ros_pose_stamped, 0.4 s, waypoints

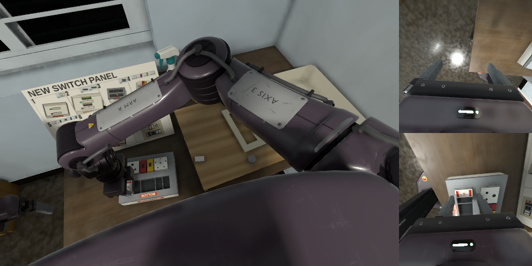R 345 148 87, 0 0 -100, 98 -18 0, 53. L 332 422 126, 0 0 -100, 0 -100 0, 110. Base. Head -20 60. Camera 117 -18 699, 47 -17 -87, -34 -94 0
right_pose: {position: {x: 0.3445, y: 0.1482, z: 0.0870}, orientation: {x: 0.767, y: 0.642, z: 0.000, w: 0.001}}
right_gripper: {position: 0.0531}
left_pose: {position: {x: 0.3322, y: 0.4219, z: 0.1265}, orientation: {x: 1.000, y: 0.000, z: -0.001, w: 0.001}}
left_gripper: {position: 0.1100}
base: {forward: 0.0000, left: 0.0000, turn_left: 0.000}
head: {pan: -0.348, tilt: 1.049}

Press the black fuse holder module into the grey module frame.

right_pose: {position: {x: 0.3899, y: 0.0679, z: 0.1070}, orientation: {x: 0.771, y: 0.636, z: -0.003, w: 0.000}}
right_gripper: {position: 0.0568}
left_pose: {position: {x: 0.3324, y: 0.4212, z: 0.1266}, orientation: {x: 1.000, y: 0.000, z: 0.000, w: 0.000}}
base: {forward: 0.0006, left: 0.0001, turn_left: 0.000}
head: {pan: -0.337, tilt: 1.049}
